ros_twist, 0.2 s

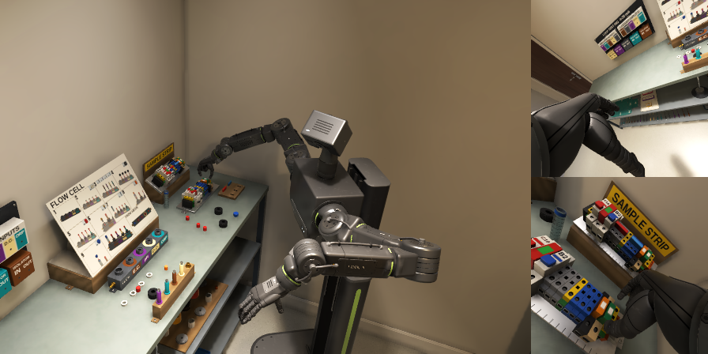R 386 -676 89, 2 1 -100, 86 -52 1, 24, tips 12 14 104, 12 65 105, 6 36 62, -8 34 53, -18 33 48. L 362 465 351, 0 0 -100, -100 0 0, 81, tips 13 10 103, 18 -89 104, 3 -90 105, -11 -90 102, -24 -88 86. Base. Camera 589 1232 1193, -22 -84 -49, -97 21 8

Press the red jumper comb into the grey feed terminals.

right_twist: {linear: {x: -0.002, y: 0.003, z: 0.055}, angular: {x: 0.00, y: 0.00, z: 0.00}}
right_gripper: {position: 0.024}
right_thumb: {thumb_x: 0.000, thumb_y: 0.000, thumb_z: 0.000}
right_index: {index_x: 0.000, index_y: 0.000, index_z: 0.000}
right_middle: {middle_x: 0.000, middle_y: 0.000, middle_z: 0.000}
right_ring: {ring_x: 0.000, ring_y: 0.000, ring_z: 0.008}
right_little: {little_x: 0.005, little_y: 0.000, little_z: 0.011}
left_twist: {linear: {x: 0.000, y: 0.000, z: 0.000}, angular: {x: 0.00, y: 0.00, z: 0.00}}
left_gripper: {position: 0.081}
left_thumb: {thumb_x: 0.000, thumb_y: 0.000, thumb_z: 0.000}
left_index: {index_x: 0.000, index_y: 0.000, index_z: 0.000}
left_middle: {middle_x: 0.000, middle_y: 0.000, middle_z: 0.000}
left_ring: {ring_x: 0.000, ring_y: 0.000, ring_z: 0.000}
left_little: {little_x: 0.000, little_y: 0.000, little_z: 0.000}
cmd_vel: {linear: {x: 0.000, y: 0.000}, angular: {z: 0.00}}
